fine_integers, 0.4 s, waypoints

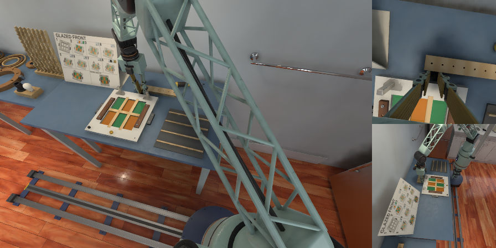R 698 681 891, 0 -1 -100, 0 -100 1, 27. Base. Camera 49 227 1581, 55 13 -82, 24 -97 0
69767,68061,89085,31364,-3,48,2671,0,0,0

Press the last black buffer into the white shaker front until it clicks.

69765,68055,89087,31365,-4,49,0,-2,52,2
